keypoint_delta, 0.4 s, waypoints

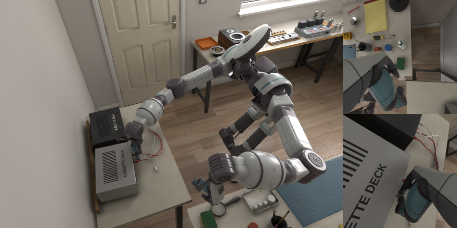R -252 1213 835, 11 85 -52, -9 53 84, 0, tips 23 46 132, 27 69 136, 9 56 78. L 87 946 481, -52 72 47, -57 -70 43, 16, tips 24 -33 133, 25 -84 135, 8 -54 93. Base. Camera 1277, -3 70 71, 100 4 0

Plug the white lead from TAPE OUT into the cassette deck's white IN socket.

R491500497495501498496501498t504520488i504479486m500500500 L500500500497497502502503498t500500500i500499500m500500500 B500500500
